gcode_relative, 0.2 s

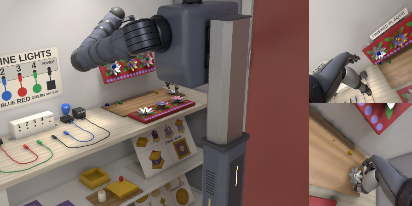R 579 -446 42, -1 -17 -98, 99 -15 2, 39, tips 15 10 124, 15 84 125, 6 44 74, -10 40 66, -21 39 60. L 590 -17 314, 0 0 -100, -100 0 0, 96, tips 15 12 123, 21 -106 124, 4 -106 125, -13 -107 122, -28 -104 102. Base. Camera -789 971 683, 69 -64 -35, -69 -73 -2

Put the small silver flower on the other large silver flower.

T1 G91 G1 X0.2 Y-0.3 Z-10.6 A0.0 B0.0 C0.0 S37.9
